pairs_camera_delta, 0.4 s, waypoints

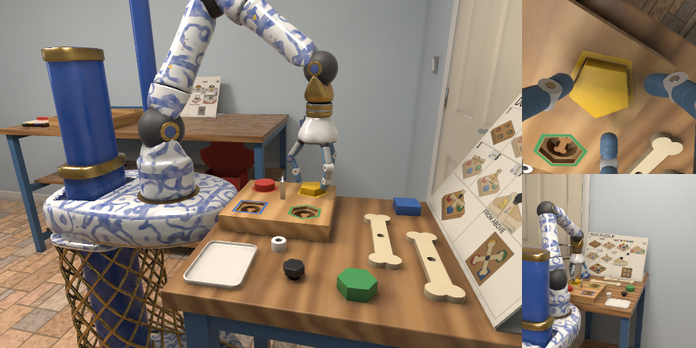R 133 10 805, 2 95 31, 96 7 -26, 69, tips 0 -43 147, 37 21 146, -37 21 146. Base. Camera 336, -2 -95 -31

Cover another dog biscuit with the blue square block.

position x=+82 y=-21 z=-26 rotation rx=-0.4 ry=-6.5 rz=-2.3 grip=+1 thumb thumb_x=+0 thumb_y=+1 thumb_z=+0 index index_x=-1 index_y=+0 index_z=+0 middle middle_x=+0 middle_y=+0 middle_z=+0 | base forward=+0 left=+0 turn_left=+0.0
